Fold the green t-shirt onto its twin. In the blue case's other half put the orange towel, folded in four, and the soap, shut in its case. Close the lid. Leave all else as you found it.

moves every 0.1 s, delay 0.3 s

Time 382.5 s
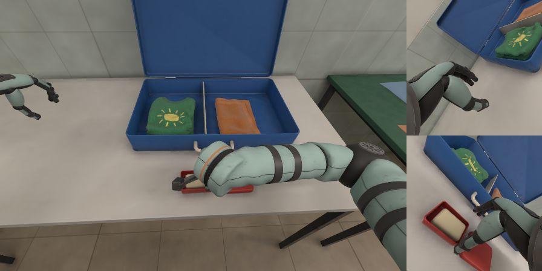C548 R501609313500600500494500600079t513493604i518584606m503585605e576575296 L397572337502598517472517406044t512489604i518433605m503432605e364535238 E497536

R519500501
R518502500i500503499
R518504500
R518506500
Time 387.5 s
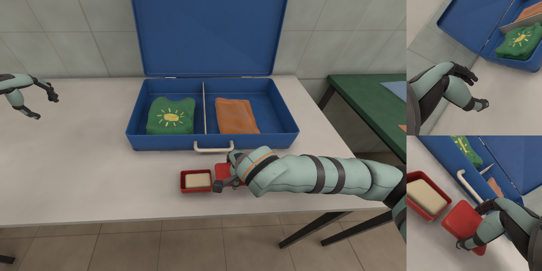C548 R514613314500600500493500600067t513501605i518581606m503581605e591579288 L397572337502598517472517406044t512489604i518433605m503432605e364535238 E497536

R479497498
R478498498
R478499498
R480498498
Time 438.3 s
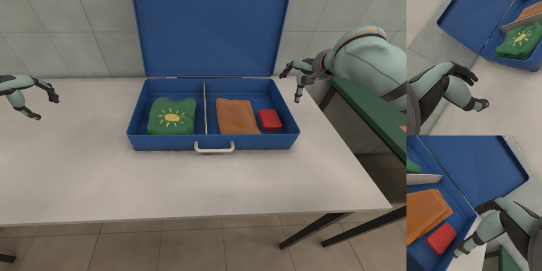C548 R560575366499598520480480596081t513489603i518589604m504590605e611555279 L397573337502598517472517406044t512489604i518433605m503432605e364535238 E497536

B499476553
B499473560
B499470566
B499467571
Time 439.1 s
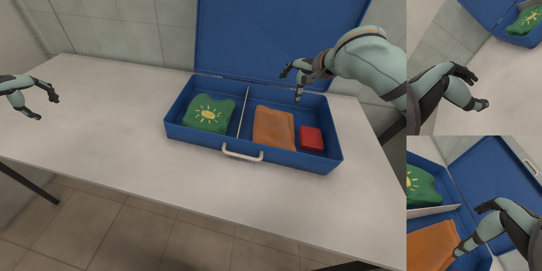C548 R560574366499598520480480596081t513489603i518589604m504590605e611554279 L397572337502598517472517406044t512489604i518433605m503432605e364535238 E497536

B499467574
B500469570
B500470565
B499473558
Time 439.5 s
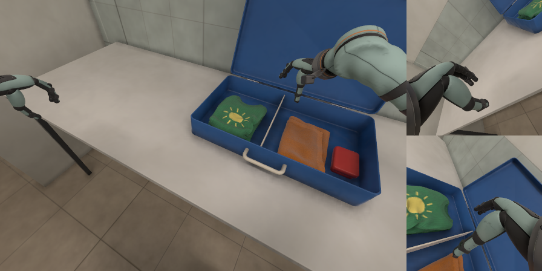C548 R560575366499598520480480596081t513489603i518589604m504590605e610554279 L397572337502598517472517406044t512489604i518433605m503432605e363535238 E497536

B499477550
B499481542
B499485533
B499490523
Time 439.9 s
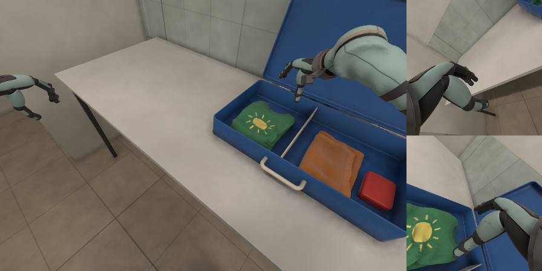C548 R560575366499598520480480596081t513489603i518589604m504590605e610554279 L397572337502598517472517406044t512489604i518433605m503432605e363535238 E497536

B500495513
hold
hold
hold
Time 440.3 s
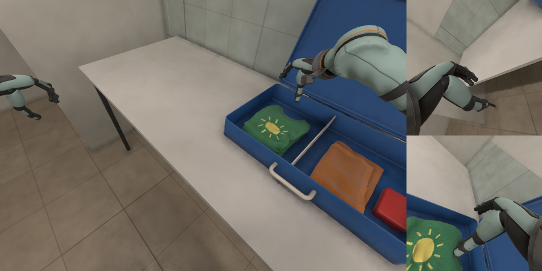C548 R560575366499598520480480596081t513489603i518589604m504590605e610554279 L397572337502598517472517406044t512489604i518433605m503432605e363535238 E497536

hold
hold
hold
hold
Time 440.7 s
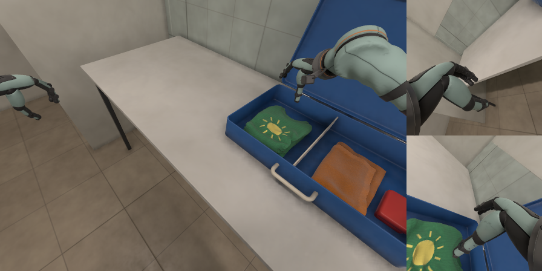C548 R560575366499598520480480596081t513489603i518589604m504590605e611554279 L397572337502598517472517406044t512489604i518433605m503432605e364535238 E497536

hold
E493496
E471483
E438464
E408446
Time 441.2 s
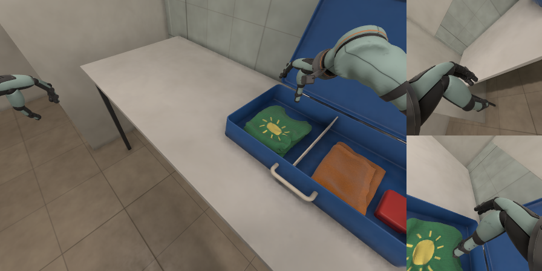C548 R559575366499598520480480596081t513489603i518589604m504590605e610555279 L396573336502598517472517405044t512489604i518433605m503432605e364535237 E497536

E391436
E394437
E415449
E448469
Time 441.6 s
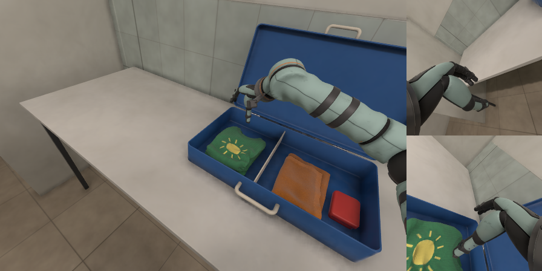C536 R511579377492598519450480584081t513489603i518589604m504590605e588559312 L367577296496598517504517402044t512489604i518433605m503432605e368540192 E477524

hold
hold
hold
hold
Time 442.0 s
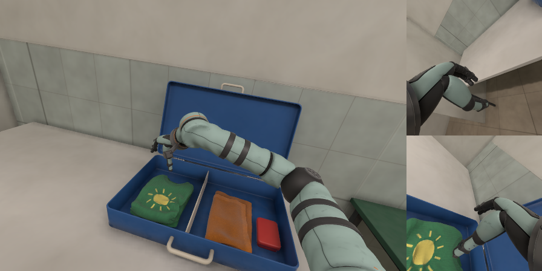C524 R468584375487598516428480566081t513489603i518589604m504590605e560564334 L353582256491598515532517407044t512489604i518433605m503432605e384545156 E461514

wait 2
R505492500502502500500t500504501i500497501m500496500
R509486502504505500500t500509501i500491501m500490500
R512483503505507500500t500511501i500488501m500487500
R514480504505507499500t500513500i500488500m500487500
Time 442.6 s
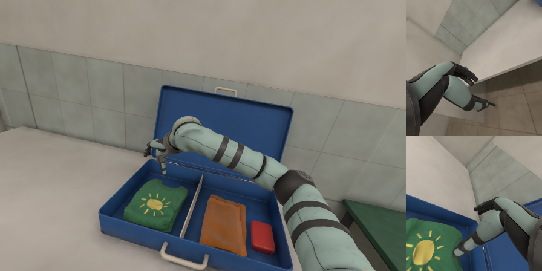C523 R466584375487598516427480566081t513489603i518589604m504590605e560564335 L352583254491598515533517407044t512489604i518433605m503432605e384545155 E460514

R515478505506508499500t500511500i500490499m500489500
R516477506507509500500t500509500i500497500m500497500
R517475507507509500500t500503500i500499500m500499500
R518474508508510500500t500505500i500497500m500499500
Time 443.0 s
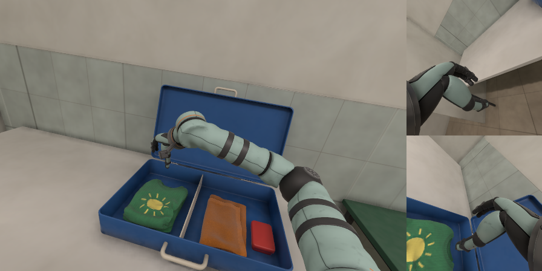C523 R473575377491596526436474572058t513504604i518574605m504575605e562560334 L352582254491598515533517407044t512489604i518433605m503432605e384545155 E460514

R519473510508511500500t500513499i500490500m500495500
R519473510508510500500t500502500i500499500m500499500
R519473511508510500500t500497500i500501500m500499500
R520473511508511500500
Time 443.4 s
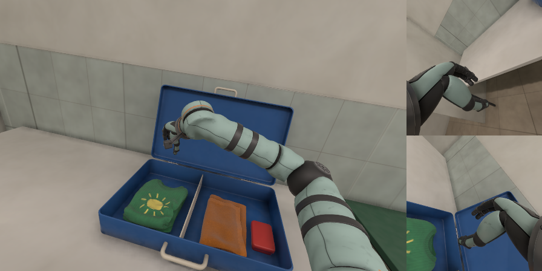C523 R479566381495593537446466577051t513509604i518571605m504573605e565555333 L352583254491598515533517407044t512489604i518433605m503432605e384545155 E460514

R520473512509511500500
R519474512508510501500
R518475513508510501500
R518476514508509500500
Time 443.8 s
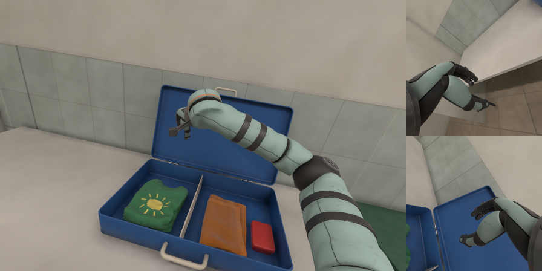C523 R488554387501588548459456580049t513509604i518570605m504571605e567551332 L352583254491598515533517407044t512489604i518433605m503432605e384545155 E460514

R517478514507508501500
R516479514507508502500t500503500i500497500m500497500
R516480515507508502500t500506500i500495500m500492500
R516481518506507502500m500490500
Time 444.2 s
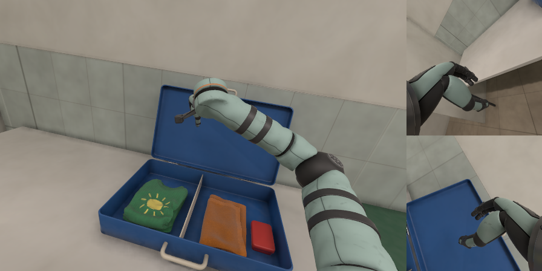C523 R496543393508581558471447579050t513508604i518570605m504571605e567549332 L352583254491598515533517407044t512489604i518433605m503432605e384545155 E460514

R517481521507507503500t500505500i500495500m500495500
R518481524507507504500t500504500i500495500m500496500
R518481526507507505500t500504500i500495500
R518481527508507506500t500501500i500499500m499500500
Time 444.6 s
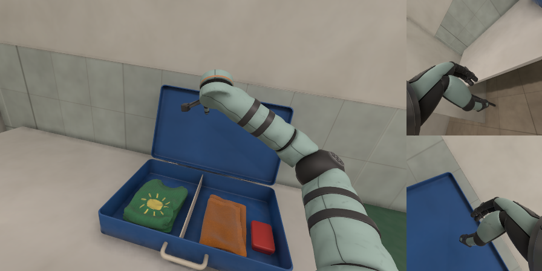C523 R503535402512576564482439577039t513513604i518566605m504563605e566548332 L352583254491598515533517407044t512489604i518433605m503432605e384545155 E460514

R517482527508507506500t500506499i500496499m500498499e490497503
R517482527508506506500t500501500i500499500m500499500e489496503
R516483526507505506500t500504500i500496500e488497503
R514485524506505506500t501509499i500493499m500497500e487498502
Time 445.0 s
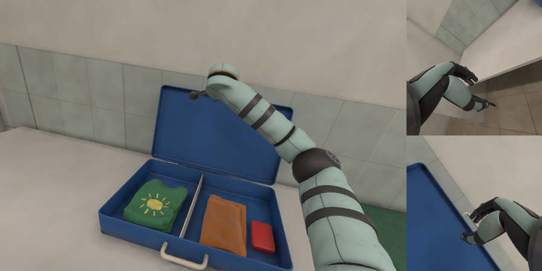C523 R511527414513570570495430571033t513516604i518562605m503562605e563547333 L352582254491598515533517407044t512489604i518433605m503432605e384545155 E460514

R512488520506505505500t500499500i500501500m500500501e486498503
R510489516505504504500t500498500m500501500
R507492511504502503500t499495501
R505495507503501502500m500501500
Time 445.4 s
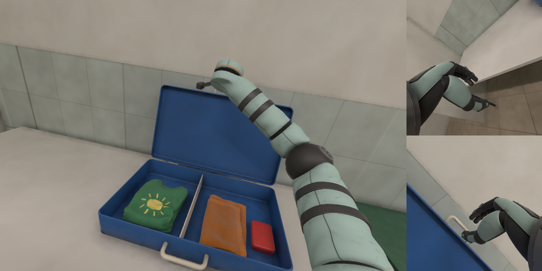C523 R517520426514565575508424564023t513522604i518556605m504559605e558545334 L352582254491598515533517407044t512489604i518433605m503432605e384545155 E460514

hold
R501498499
hold
hold
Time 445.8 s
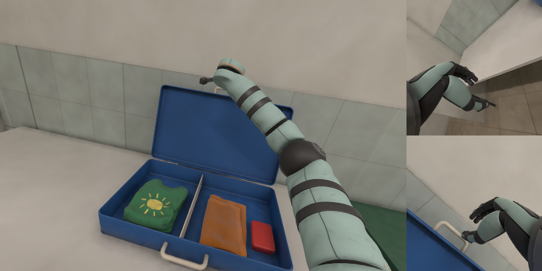C523 R520518431513561578513421560030t513518605i518561605m504561605e556545334 L352582254491598515533517407044t512489604i518433605m503432605e384545155 E460514

hold
hold
hold
R500499498
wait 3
R502500501
R503502504
R503505506
R503506508
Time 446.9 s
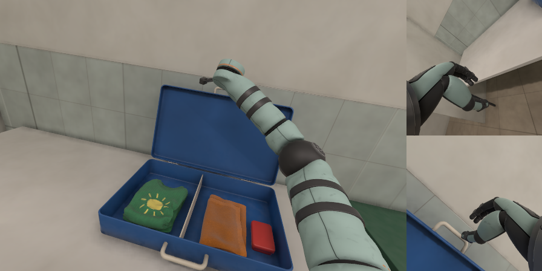C523 R519518431513561578513421560030t513518605i518561605m504561605e556545334 L352582254491598515533517407044t512489604i518433605m503432605e384545155 E460514

R503507509
R503507509
R504508510
R504508510
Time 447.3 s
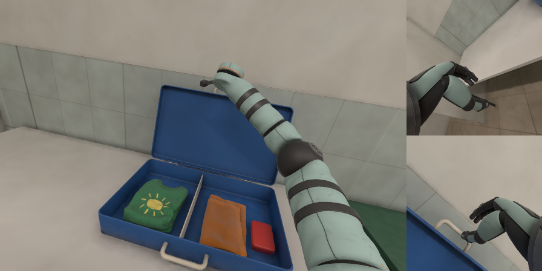C523 R520521435513561578513421560030t513518605i518561605m504561605e554546335 L352582254491598515533517407044t512489604i518433605m503432605e384545155 E460514

R503507509
R503507509
R503506508
R503505506
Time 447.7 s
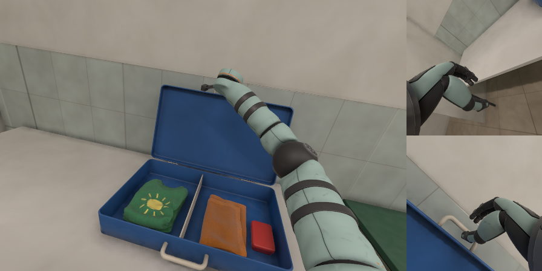C523 R522525440513561578513421560030t513518605i518561605m504561605e552546335 L352582254491598515533517407044t512489604i518433605m503432605e384545155 E460514

R502503503
R501502502
Rt500497500
R501500500
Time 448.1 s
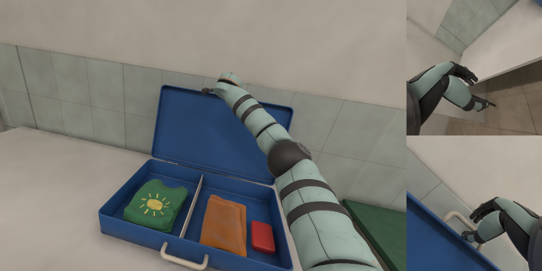C523 R523528444513561578513421560028t513520604i518561605m504561605e549547335 L352582254491598515533517407044t512489604i518433605m503432605e384545155 E460514

Rt500495500
hold
Rt500500501i500498500m500497500
Rt500501500i500499500m500499500
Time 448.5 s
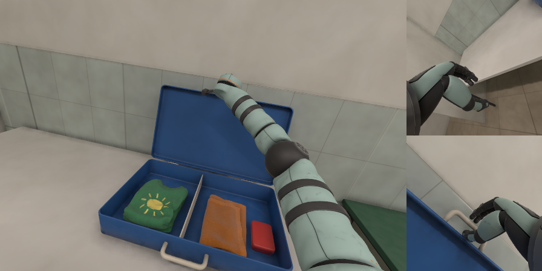C523 R523528445513561578513421560028t513521604i518561605m504561605e549547336 L352583254491598515533517407044t512489604i518433605m503432605e384545155 E460514

Rt501510498i500493499m500496499
Rt502519494i500487497m500493498
Rt502520493i500486496m500492497
Rt501513496i500491498m500494499
Rt499489503i500507502m500503501
Rt499486503i500511503m500505502
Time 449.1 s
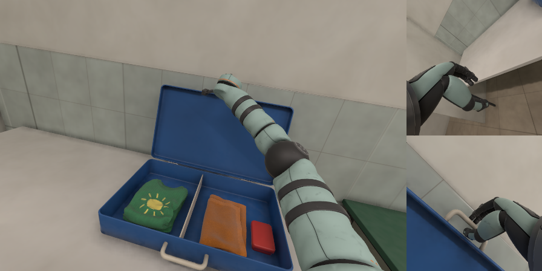C523 R523529444513562578513421560010t514531602i518552604m504555604e549547335 L352582254491598515533517407044t512489604i518433605m503432605e384545155 E460514

Rt498485503i500510503
Rt499498501i500503501m500501501
Rt501510498i500495499m500498500
Rt502520495i500488497m500494499
